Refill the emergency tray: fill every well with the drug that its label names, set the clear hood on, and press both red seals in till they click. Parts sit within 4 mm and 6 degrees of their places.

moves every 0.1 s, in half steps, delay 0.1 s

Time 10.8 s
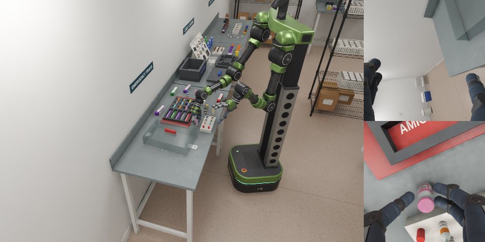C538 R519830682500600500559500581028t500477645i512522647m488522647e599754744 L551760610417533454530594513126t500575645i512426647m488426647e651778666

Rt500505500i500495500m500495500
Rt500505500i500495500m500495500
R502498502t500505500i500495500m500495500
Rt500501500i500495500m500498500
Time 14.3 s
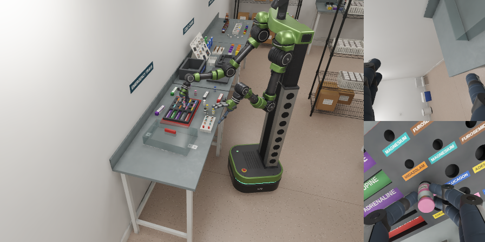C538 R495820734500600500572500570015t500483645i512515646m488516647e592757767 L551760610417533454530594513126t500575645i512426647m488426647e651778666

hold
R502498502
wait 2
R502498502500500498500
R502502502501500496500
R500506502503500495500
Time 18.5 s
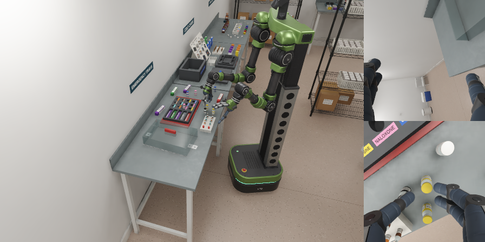C538 R546818735500600500572500570029t500476645i512522647m488523647e638778776 L551760610417533454530595513126t500575645i512426647m488426647e651778666

hold
hold
hold
R502510502
R501522504
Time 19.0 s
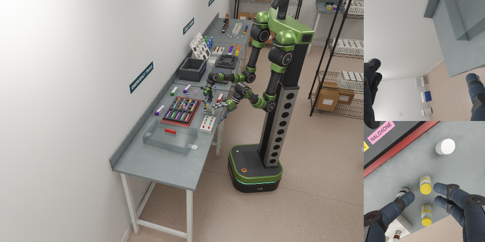C538 R546819735500600500572500570029t500476645i512522647m488523647e639778776 L551760610417533454530595513126t500575645i512426647m488426647e651778666

R501540504
R502550502
R502548502
R502540502
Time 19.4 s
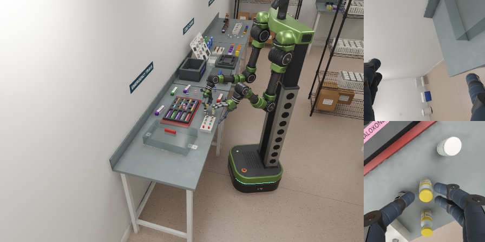C538 R546826735501600500572500570029t500476645i512522647m488523647e639778777 L551760610417533454530594513126t500575645i512426647m488426647e651778666

R502524502
hold
hold
hold
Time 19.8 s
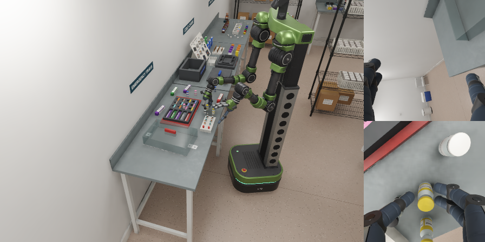C538 R546829735500600500572500570029t500476645i512522647m488523647e640778777 L551760610417533454530594513126t500575645i512426647m488426647e651778666

Rt500504500i500495500m500495500
Rt500505500m500494500
Rt500505500i500495500m500494500
Rt500505500i500494500m500494500
Rt500505500i500495500m500494500
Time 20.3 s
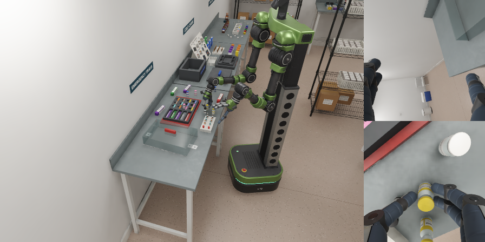C538 R546829735500600500572500570020t500481645i512518647m488518647e640778777 L551760610417533454530594513126t500575645i512426647m488426647e651778666

Rt500500499i500494500m500498500
R500500502t500503499i500498499m500497499
Rt500506498i500496498m500495498
Rt500510497i500495497m500493497
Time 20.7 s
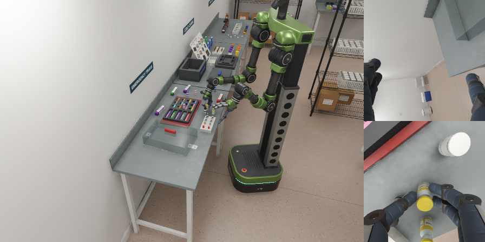C538 R546829736500600500572500570017t500481646i512515647m488515647e640778777 L551760610417533454530594513126t500575645i512426647m488426647e651778666

Ri500494497
R502496500t500509497i500493498m500493497
R502480500
R500460502
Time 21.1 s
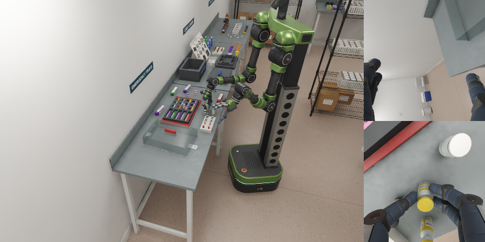C538 R546829735500600500572500570015t500483645i512515646m488515647e640778777 L551760610417533454530594513126t500575645i512426647m488426647e651778666

R490434510
R475414521500504500500
R446414538500508500500
R418424553500510500500
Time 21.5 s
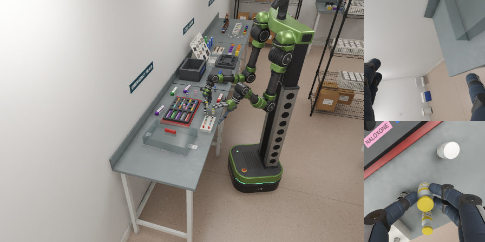C538 R543818737500600500572500569015t500483645i512515647m488515647e635777776 L551760610417533454530595513126t500575645i512426647m488426647e651778666

R396446567500512500500
R387466572500514500500
R383488577500514500500
R385504577500514502500
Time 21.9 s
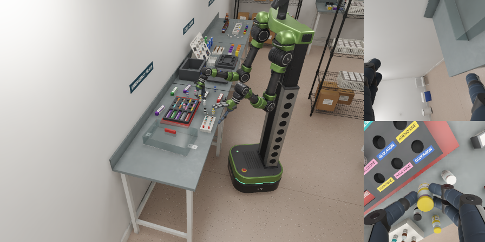C538 R526810748501600499577500563015t500483645i512515647m488515647e620773775 L551760610417533454530594513126t500575645i512426647m488426647e651778666

R393524571500512502500
R407540561500512502500
R435548544
R462546527
